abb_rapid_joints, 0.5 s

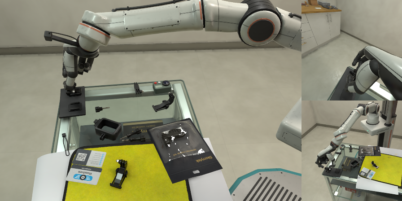R joints -40 65 34 -48 64 74, 799 516 960, 14 35 -93, 85 -52 -7, 24, tips 24 35 155, 24 99 157, 9 62 105, -14 57 94, -30 55 85. Torso joints 533. Camera 60 905 1565, 50 -56 -66, -74 -67 0
MoveAbsJ [-39.5,65.4,34.1,-48.5,63.7,74.4], vmax, fine, tool0;
g_MoveTo 24.2;
Set_thumb [23.7,34.7,155.1];
Set_index [24.1,98.7,156.7];
Set_middle [8.7,61.6,105.2];
Set_ring [-14.1,57.5,94.0];
Set_little [-29.9,55.3,85.0];
Set_torso [533.0];

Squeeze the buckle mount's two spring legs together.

MoveAbsJ [-39.8,67.8,30.6,-49.4,66.3,73.4], vmax, fine, tool0;
g_MoveTo 24.3;
Set_thumb [23.3,34.7,155.0];
Set_index [24.0,98.9,156.7];
Set_middle [8.7,61.7,104.6];
Set_ring [-14.2,57.4,94.0];
Set_little [-29.4,55.4,85.1];
